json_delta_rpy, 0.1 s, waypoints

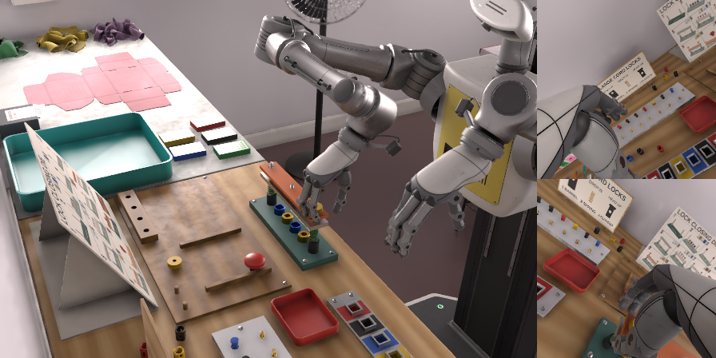R 508 8 134, -1 -1 -100, 100 -1 -1, 39, tips 14 23 134, 26 78 136, 7 80 136, -11 44 71. L 519 321 295, 0 0 -100, -100 0 0, 104, tips 9 10 133, 25 -112 135, 7 -113 135, -11 -113 131. Base. Camera 1088 926 882, -37 -76 -53, -90 44 0

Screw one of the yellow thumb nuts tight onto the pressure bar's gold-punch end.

{"right": {"position": {"x": 9.9, "y": -28.4, "z": -0.7}, "rotation": {"roll": 0.3, "pitch": -0.2, "yaw": 0.1}, "grip": 0.38, "thumb": {"thumb_x": 0.1, "thumb_y": -0.3, "thumb_z": 0.0}, "index": {"index_x": -0.2, "index_y": -0.4, "index_z": -0.3}, "middle": {"middle_x": -0.1, "middle_y": -1.1, "middle_z": -0.3}, "ring": {"ring_x": 0.0, "ring_y": 0.1, "ring_z": 0.2}}, "left": {"position": {"x": -1.2, "y": -0.7, "z": 0.9}, "rotation": {"roll": 0.1, "pitch": -0.1, "yaw": 0.0}}, "base": {"forward": 0.2, "left": -0.2, "turn_left": 0.0}}
